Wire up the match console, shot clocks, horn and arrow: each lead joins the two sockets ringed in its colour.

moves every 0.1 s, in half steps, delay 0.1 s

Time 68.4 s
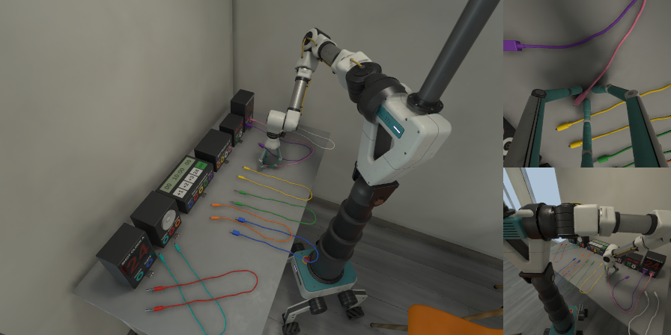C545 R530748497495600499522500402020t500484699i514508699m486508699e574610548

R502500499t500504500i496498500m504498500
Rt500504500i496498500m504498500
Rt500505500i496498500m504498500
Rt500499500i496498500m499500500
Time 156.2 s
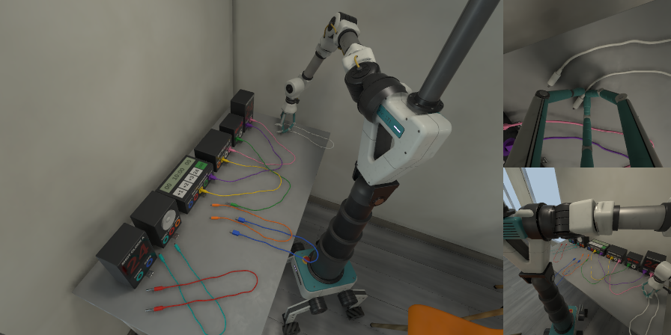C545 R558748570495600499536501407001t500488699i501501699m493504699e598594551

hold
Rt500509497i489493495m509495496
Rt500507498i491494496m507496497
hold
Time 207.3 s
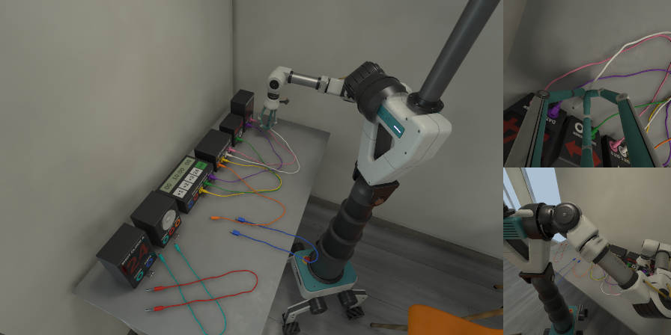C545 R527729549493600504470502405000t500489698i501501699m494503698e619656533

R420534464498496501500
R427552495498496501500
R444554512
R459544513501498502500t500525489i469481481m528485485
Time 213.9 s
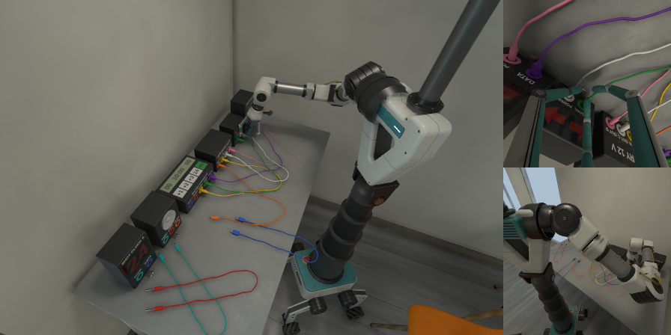C545 R502734537478597508475502403024t500482700i516510700m484509700e607662531

R472474379496486500500e460516491
R472474379496486500500
R471478378495486499500
R472484375495486499500
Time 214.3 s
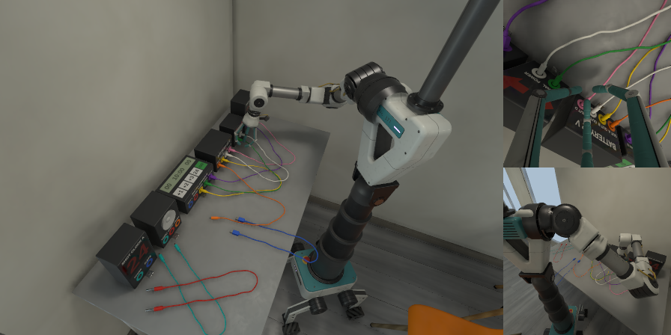C545 R497730515478597504483500401024t500482700i516510700m484509700e599665530

R473492376494486501500
R471496378494486501500
R473500376494486501500
R470504376496486500500
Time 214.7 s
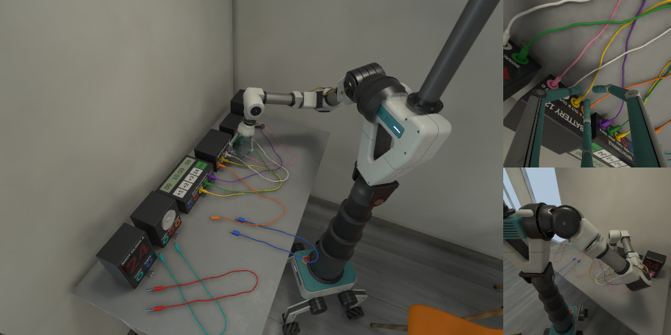C545 R491729493478597499492497400024t500482700i516510700m484509700e589669525

R470506376496486500500
R473504376496486500500
R473504376494486501500
R473504376494486501500e445538435
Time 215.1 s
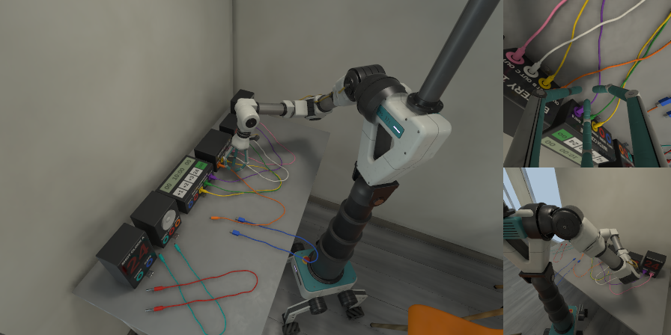C545 R486730470478597495500495400024t500482700i516510700m484509700e577676516

R473504376495486499500e444536429
R473504376496486500500
R471504378496486500500
R473504376494486501500
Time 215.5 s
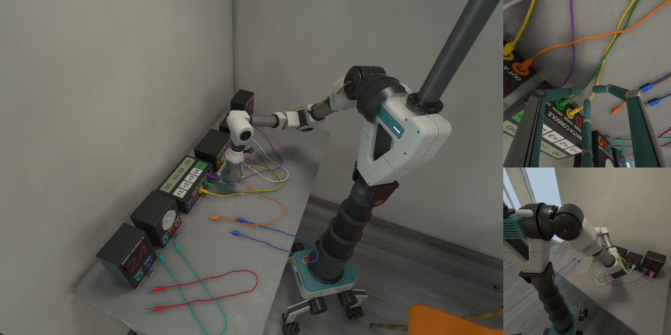C545 R480731448479597490509492401024t500482700i516510700m484509700e566682502

R471504378494486501500
R472504379496486500500e437500442
R475504392496488500500e441494452
R480502407497490502500
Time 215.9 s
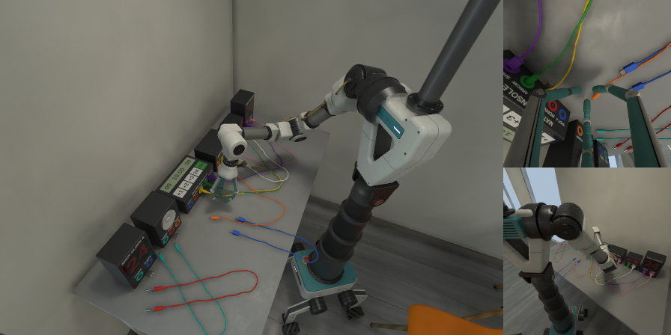C545 R475733426480597485517489402024t500482700i516510700m484509700e555683490

R488500433497492502500
R493498457498494501500
R497498479
hold
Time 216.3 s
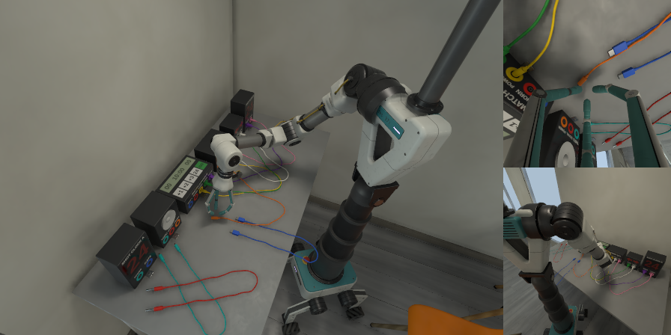C545 R472733414481597483522487403024t500482700i516510700m484509700e551683484

hold
hold
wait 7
R504498500
hold
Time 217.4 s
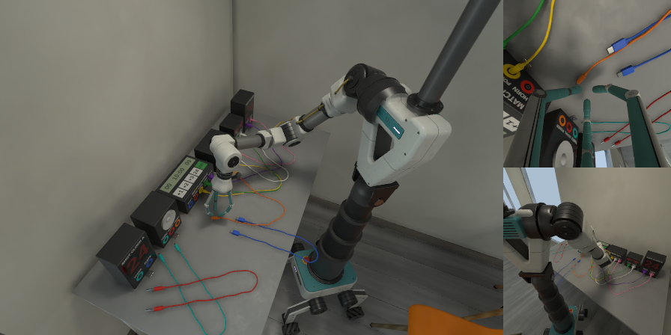C545 R472733414481597483522487403024t500482700i516510700m484509700e551683484

hold
hold
R504512500508500493500e481488500
R507528503517500485500e459476494
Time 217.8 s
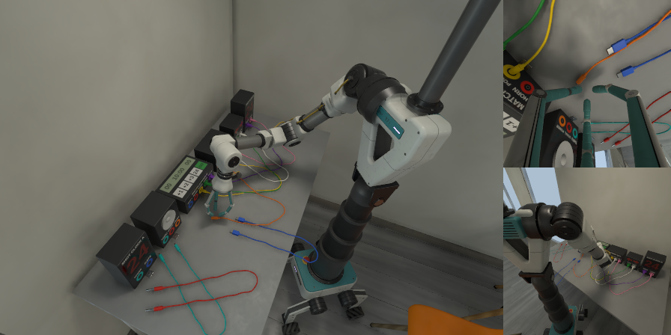C545 R472734414482597484522488403024t500482700i516510700m484509700e550683484

R508542505525502480500e443468487
R508546505527502479500e442466481
R508544505519500484500e456470489
R507540503511500491500e472478500
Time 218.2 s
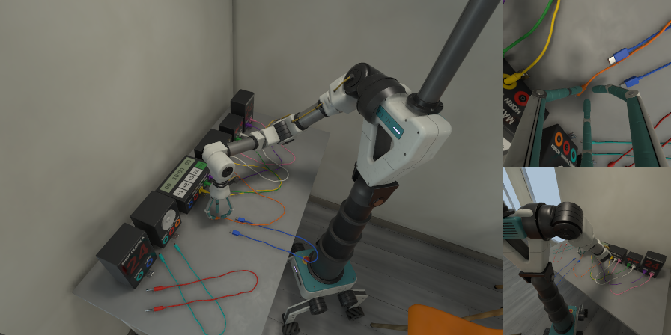C545 R474742416493600498521500402024t500482700i516510700m484509700e541677481

R505532501e488488507
R503524501t500504500i497498500m503499500
R502514499t500506500i495497500m505498500
Rt500506500i495497500m505497500
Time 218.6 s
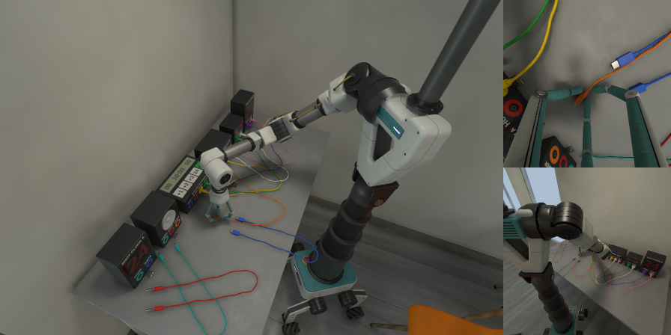C545 R474748416495600500521501402017t500485700i514508700m487508700e539676482

Rt500506500i495497500m504497500
R503500498t500506500i495497500m505497500
Rt500501499i495497499m500499499
Ri494497499
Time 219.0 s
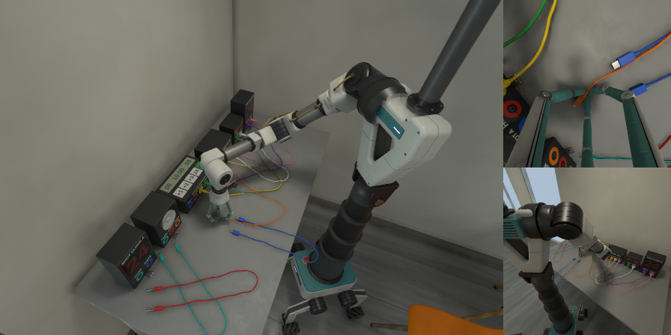C545 R474748416495600500521501402011t500489701i509506700m489507700e539676482

Ri495497499m500499499
Ri495497500
hold
Ri495497500
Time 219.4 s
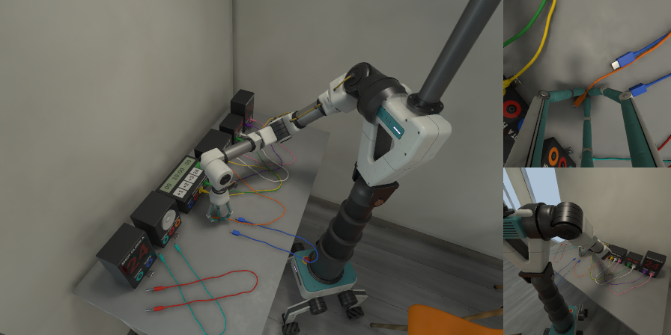C545 R475748416495600500521501402009t500488700i506504700m488507700e539676482

Ri495496500
Ri494496499
Ri494496499
Rt500507498i491494496m508495498
